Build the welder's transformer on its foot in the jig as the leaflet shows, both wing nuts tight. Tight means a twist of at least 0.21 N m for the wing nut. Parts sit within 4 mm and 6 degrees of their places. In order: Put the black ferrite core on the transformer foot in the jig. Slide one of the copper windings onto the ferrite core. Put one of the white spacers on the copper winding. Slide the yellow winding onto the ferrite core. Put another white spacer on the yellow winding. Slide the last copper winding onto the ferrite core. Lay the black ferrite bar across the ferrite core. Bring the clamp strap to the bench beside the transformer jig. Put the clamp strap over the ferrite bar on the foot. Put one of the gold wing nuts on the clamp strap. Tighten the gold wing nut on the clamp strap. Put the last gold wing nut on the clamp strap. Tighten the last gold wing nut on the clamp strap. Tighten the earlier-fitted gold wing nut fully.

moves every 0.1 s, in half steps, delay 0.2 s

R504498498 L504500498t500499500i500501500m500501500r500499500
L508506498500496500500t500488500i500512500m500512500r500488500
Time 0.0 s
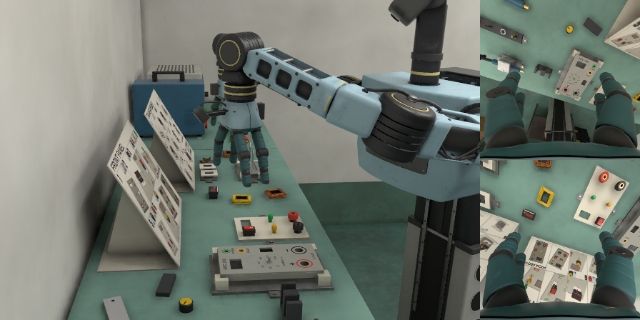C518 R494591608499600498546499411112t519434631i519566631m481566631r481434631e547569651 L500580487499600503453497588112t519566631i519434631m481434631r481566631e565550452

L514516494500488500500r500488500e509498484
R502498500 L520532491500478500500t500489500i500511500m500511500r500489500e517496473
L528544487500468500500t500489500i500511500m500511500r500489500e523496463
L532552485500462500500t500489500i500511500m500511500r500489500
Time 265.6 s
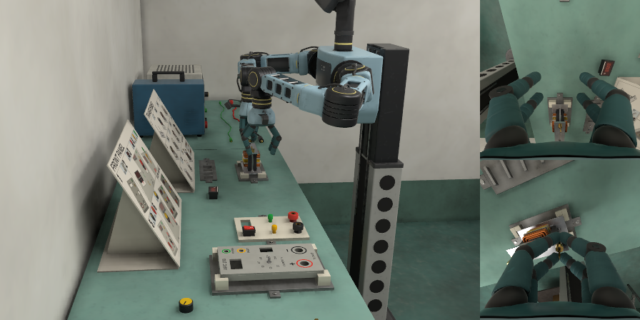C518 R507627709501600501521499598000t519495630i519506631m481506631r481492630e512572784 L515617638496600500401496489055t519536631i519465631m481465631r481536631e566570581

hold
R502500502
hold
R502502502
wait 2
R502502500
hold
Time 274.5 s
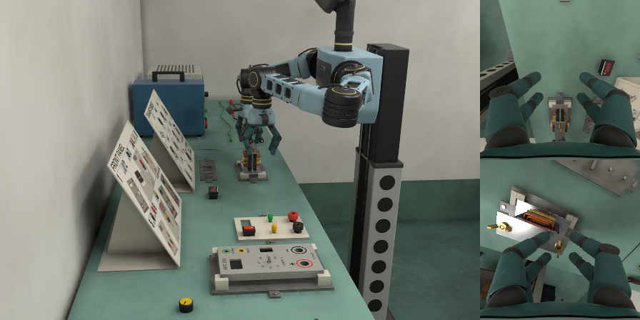C518 R507629707500600503439498579028t519478631i519522631m481522631r481478631e514585782 L515617638496600500401496489055t519536631i519465631m481465631r481536631e566570581

R504498500500384500500
R506498500500384498500
R504498500500384498500
R506500500500384500500
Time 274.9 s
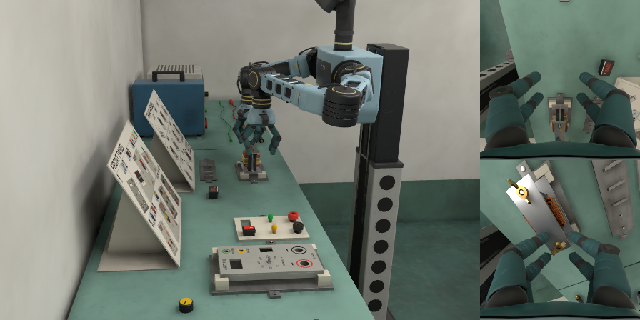C518 R508629705498600502402498522028t519478631i519522631m481522631r481478631e513582782 L515617638496600500401496489055t519536631i519465631m481465631r481536631e566570581

R504500502500384500500
R506500502500384500500e496484502
R506498502502384500500
R506498504502384500500
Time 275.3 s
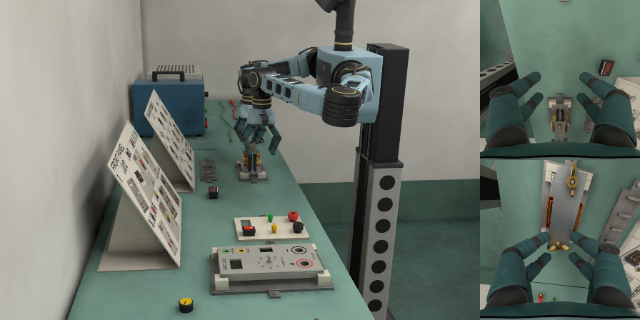C518 R509629705497600501415498447028t519478631i519522631m481522631r481478631e513581782 L515617638496600500401496489055t519536631i519465631m481465631r481536631e566570581

R504498504502384500500
R504500504500384498500
R504498504500384498500
R504498506500384500500e500486504
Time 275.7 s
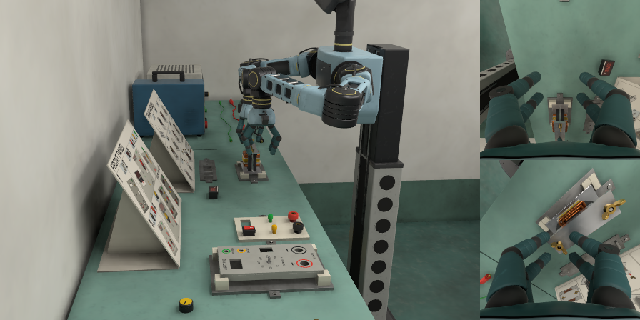C518 R511629706497600500460499408028t519478631i519522631m481522631r481478631e513579783 L515617638496600500401496489055t519536631i519465631m481465631r481536631e566571581

R502498506500384500500
R502500506502384500500
R500500506502384500500
R500500506502384500500
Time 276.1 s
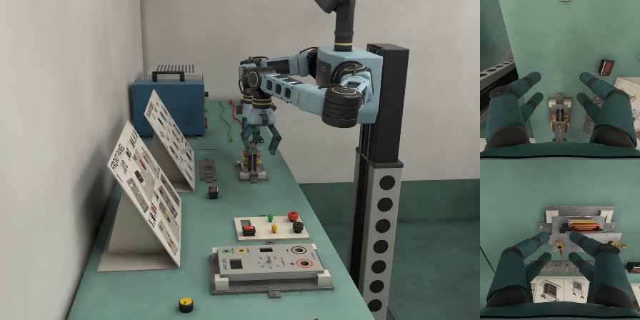C518 R511629707498600498536499407028t519478631i519522631m481522631r481478631e513577784 L515617638496600500401496489055t519536631i519465631m481465631r481536631e566570581

R500500504500384500500
R498500504500384500500
R498500504500384500500e500486502
R498500504502384500500
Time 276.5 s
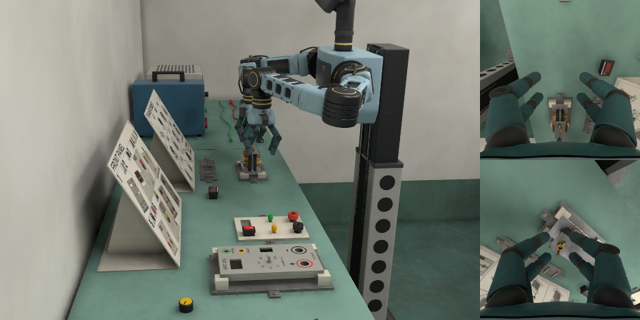C518 R511629709499600498583499444028t519478631i519522631m481522631r481478631e513576784 L515617638496600500401496489055t519536631i519465631m481465631r481536631e566570581

R498498504502384500500
R498498502500384500500
R498498502500384500500
R498500500500384500500
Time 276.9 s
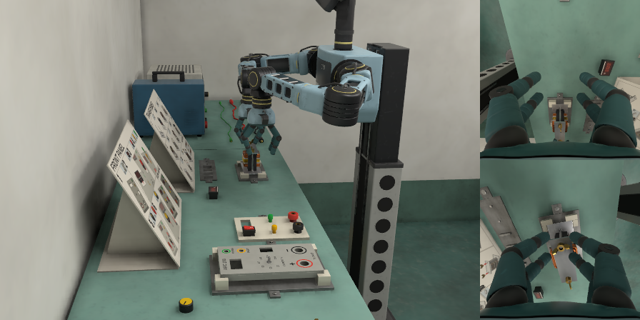C518 R509629710501600499600499510028t519478631i519522631m481522631r481478631e513574784 L515617638496600500401497489055t519536631i519465631m481465631r481536631e566570581

R498500500500384500500
R498498498500384500500
R498498498500384500500
R500498498500396500500
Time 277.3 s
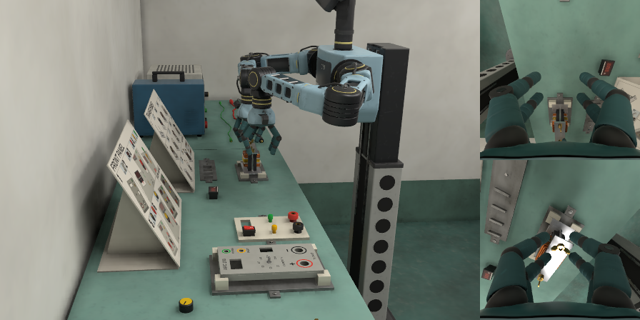C518 R508629709502600500570499571028t519478631i519522631m481522631r481478631e513573784 L515617638496600500401496489055t519536631i519465631m481465631r481536631e566570581

R500500498500418500500
R500500500500446500500e498490496
hold
hold
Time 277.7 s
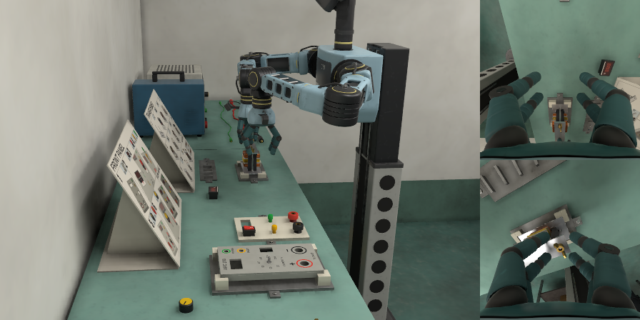C518 R507629708502600501520498598028t519478631i519522631m481522631r481478631e512572783 L515617638496600500401496489055t519536631i519465631m481465631r481536631e567570581

hold
hold
R504500502t500505500i500494500m500495500r500505500
R506502502
Rt500505500i500494500m500495500r500505500
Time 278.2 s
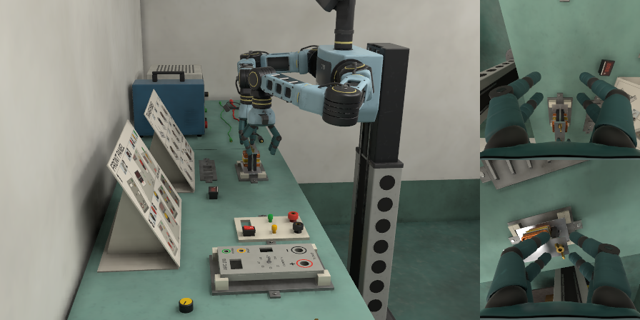C518 R506629708502600501513498599026t519479631i519521631m481521631r481479631e512571783 L515617638496600500401496489055t519536631i519465631m481465631r481536631e567570581

Rt500505500i500494500m500495500r500505500
Rt500505500i500494500m500495500r500505500
R502498502500502502500t500505500i500494500m500495500r500505500
R502498502500520502500t500505500i500494500m500499500r500505500
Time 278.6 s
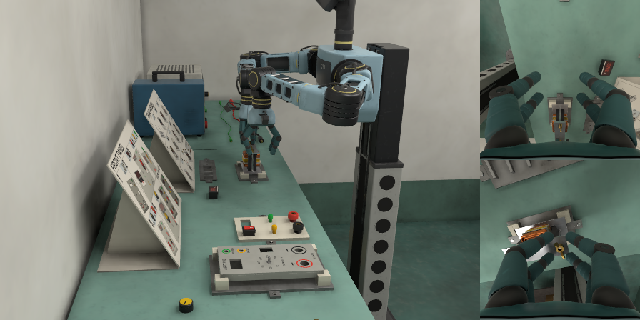C518 R507629708502600501513498599013t519485631i519514631m481516631r481484631e512571784 L515617638496600500401496489055t519536631i519465631m481465631r481536631e567570581

R502500502500540500500t500505500i500494500r500505500
R502500504500566500500t500505500i500494500m500500499r500505500
R504500504500584500500t500505500r500505500
R504498504500594502500t500504500r500505500
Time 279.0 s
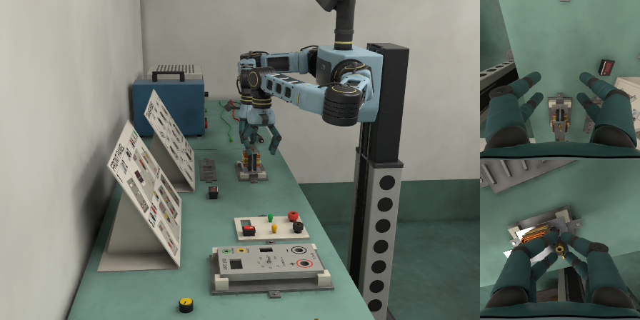C518 R507629709501600501527498596000t519491631i519507632m481516632r481490631e512572784 L515617638496600500401496489055t519536631i519465631m481465631r481536631e567570581

R506498504498598500500t500502499i500495498m500494499r500502499
R506500504498598500500t500505497i500490495m500489497r500506497
R506500504498598500500t500508495i500485492m500485494r500509494e500502504
R506500504500598500500t500510495i500485492m500486494r500510494
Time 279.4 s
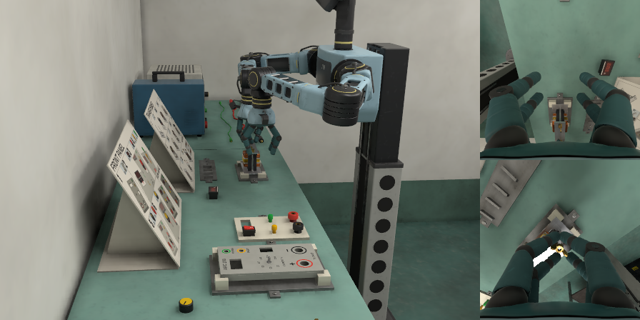C518 R508629710501600500573499568000t519493632i519506632m481516632r481494631e513574785 L516617638496600500401496489055t519536631i519465631m481465631r481536631e567570581

R506498504500600500500m500490496r500508496
R506496502500600500500t500509496i500486493
R506498502500600500500
R508500500500598500500
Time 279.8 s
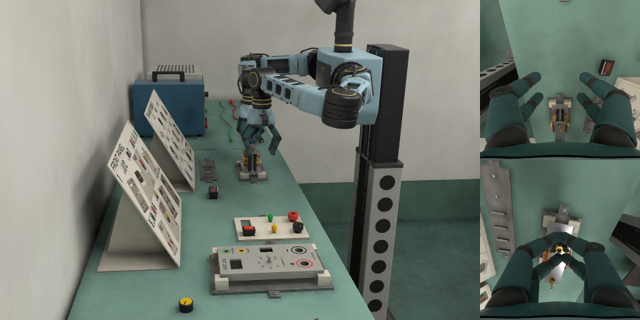C518 R510629710501600499600499508000t519494631i519505631m481509629r481497629e513574785 L515617638496600500401496489055t519536631i519465631m481465631r481536631e566571581

R506500500500598500500
R506500500500598500500
R506500500500600500500
R506500500500600500500
